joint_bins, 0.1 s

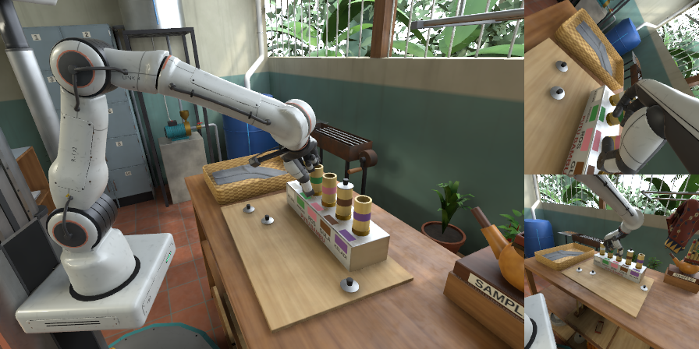R joints -4 14 102 31 69 -145, 616 188 172, 33 10 -94, -14 99 6, 29, tips 23 31 155, 23 101 157, 9 62 105, -14 57 93, -31 58 80. Torso joints 434. Base. Camera 518 -566 568, -3 91 -42, 100 0 -7

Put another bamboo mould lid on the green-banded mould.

123 126 137 128 129 115 54 128 128 128 128 128 128 128 128 128 128 128 128 128 128 129 128 128 128 128
